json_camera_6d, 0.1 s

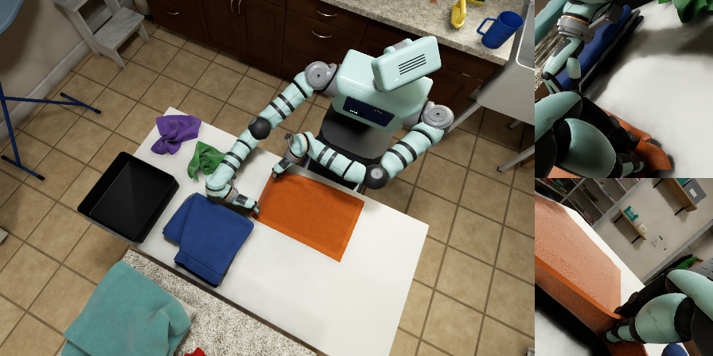R -44 132 1225, 40 54 74, 78 22 -59, 0, tips 13 36 105, 18 44 106, 3 42 106. L 41 -19 1288, -12 38 92, 72 -60 34, 0, tips 12 -30 105, 18 -41 105, 3 -44 105. Base. Camera 2014, 1 -37 -93
{"right": {"position": [-0.044, 0.132, 1.225], "rotation": [0.480, -0.811, 0.335, 0.780, 0.219, -0.586], "gripper": 0.000, "thumb": [0.013, 0.036, 0.105], "index": [0.018, 0.044, 0.106], "middle": [0.003, 0.042, 0.106]}, "left": {"position": [0.041, -0.019, 1.288], "rotation": [-0.682, -0.703, 0.201, 0.722, -0.601, 0.343], "gripper": 0.000, "thumb": [0.012, -0.030, 0.105], "index": [0.018, -0.041, 0.105], "middle": [0.003, -0.044, 0.105]}, "base": [0.000, 0.000, 0.000]}

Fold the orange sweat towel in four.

{"right": {"position": [-0.044, 0.132, 1.225], "rotation": [0.479, -0.811, 0.335, 0.780, 0.219, -0.586], "gripper": 0.000, "thumb": [0.015, 0.058, 0.093], "index": [0.017, 0.033, 0.099], "middle": [0.004, 0.040, 0.102]}, "left": {"position": [0.041, -0.019, 1.288], "rotation": [-0.681, -0.704, 0.201, 0.722, -0.601, 0.342], "gripper": 0.000, "thumb": [0.015, -0.051, 0.095], "index": [0.016, -0.032, 0.099], "middle": [0.004, -0.043, 0.102]}, "base": [0.000, 0.000, 0.000]}
